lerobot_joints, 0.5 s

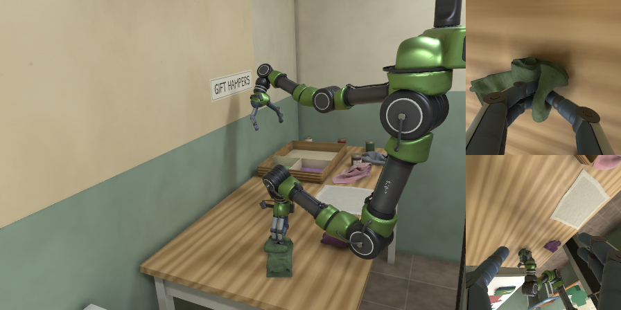R joints 17 74 40 39 -109 150, 714 -335 1133, -42 22 -88, -76 -61 21, 100, tips 0 -59 146, 12 57 147, -12 58 147. L joints -16 10 104 24 -105 114, 495 92 816, 1 27 -96, 0 -96 -27, 4, tips 0 8 146, 12 -13 146, -12 -15 147. Torso joints 568. Base. Camera 20 1164 1500, 49 -82 -29, -87 -49 -8
{"right_j1.pos": 17.1, "right_j2.pos": 74.2, "right_j3.pos": 39.5, "right_j4.pos": 38.6, "right_j5.pos": -109.0, "right_j6.pos": 150.4, "right_grip.pos": 79, "right_thumb_x.pos": 0.0, "right_thumb_y.pos": -59.4, "right_thumb_z.pos": 145.7, "right_index_x.pos": 11.5, "right_index_y.pos": 57.4, "right_index_z.pos": 146.9, "right_middle_x.pos": -11.5, "right_middle_y.pos": 57.6, "right_middle_z.pos": 146.9, "left_j1.pos": -16.3, "left_j2.pos": 9.6, "left_j3.pos": 104.5, "left_j4.pos": 24.3, "left_j5.pos": -105.0, "left_j6.pos": 114.1, "left_grip.pos": 4, "left_thumb_x.pos": 0.0, "left_thumb_y.pos": 7.7, "left_thumb_z.pos": 145.6, "left_index_x.pos": 11.5, "left_index_y.pos": -13.0, "left_index_z.pos": 146.4, "left_middle_x.pos": -11.5, "left_middle_y.pos": -14.8, "left_middle_z.pos": 146.7, "t1.pos": 567.7, "forward.pos": 0.0, "left.pos": 0.0, "turn_left.pos": 0.0}

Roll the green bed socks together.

{"right_j1.pos": 17.1, "right_j2.pos": 74.1, "right_j3.pos": 39.6, "right_j4.pos": 38.5, "right_j5.pos": -109.0, "right_j6.pos": 150.4, "right_grip.pos": 79, "right_thumb_x.pos": 0.0, "right_thumb_y.pos": -59.8, "right_thumb_z.pos": 145.5, "right_index_x.pos": 11.5, "right_index_y.pos": 57.8, "right_index_z.pos": 146.9, "right_middle_x.pos": -11.5, "right_middle_y.pos": 57.9, "right_middle_z.pos": 146.8, "left_j1.pos": -3.5, "left_j2.pos": 6.2, "left_j3.pos": 109.1, "left_j4.pos": 48.2, "left_j5.pos": -101.9, "left_j6.pos": 112.3, "left_grip.pos": 0, "left_thumb_x.pos": 0.0, "left_thumb_y.pos": -15.0, "left_thumb_z.pos": 133.0, "left_index_x.pos": 11.5, "left_index_y.pos": 3.7, "left_index_z.pos": 139.6, "left_middle_x.pos": -11.5, "left_middle_y.pos": 3.7, "left_middle_z.pos": 139.0, "t1.pos": 567.7, "forward.pos": -0.1, "left.pos": 0.0, "turn_left.pos": 0.0}
